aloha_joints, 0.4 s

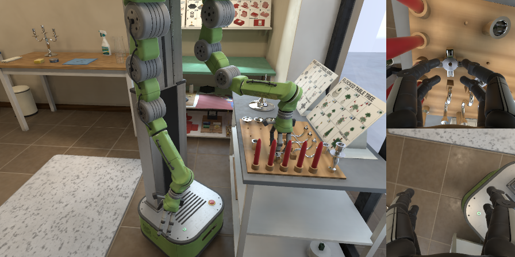R joints 2 -17 10 49 137 66 39, 171 -289 502, -20 -34 -92, -75 66 -8, 126, tips 18 -74 147, 18 74 147, -18 74 147, -18 -74 147. L joints -5 -19 58 59 41 -120 -1, 464 162 800, 0 0 -100, -67 74 0, 38, tips 19 27 147, 18 -27 147, -18 -27 147, -18 27 147. Torso joints 731. Base. Camera 742 -733 1379, -57 66 -49, 76 65 -1
[-0.095, -0.334, 1.007, 1.023, 0.713, -2.098, -0.022, 0.30, 0.019, 0.027, 0.147, 0.018, -0.027, 0.147, -0.018, -0.027, 0.147, -0.018, 0.027, 0.147, 0.040, -0.295, 0.166, 0.856, 2.394, 1.144, 0.674, 1.00, 0.018, -0.074, 0.147, 0.018, 0.074, 0.147, -0.018, 0.074, 0.147, -0.018, -0.074, 0.147, 0.731, 0.000, 0.000, 0.000]

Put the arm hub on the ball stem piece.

[-0.097, -0.333, 1.002, 1.024, 0.712, -2.087, -0.030, 0.30, 0.019, 0.027, 0.147, 0.018, -0.027, 0.147, -0.018, -0.027, 0.147, -0.018, 0.027, 0.147, 0.041, -0.295, 0.166, 0.856, 2.394, 1.143, 0.674, 1.00, 0.018, -0.074, 0.147, 0.018, 0.074, 0.147, -0.018, 0.074, 0.147, -0.018, -0.074, 0.147, 0.731, 0.000, 0.000, 0.000]
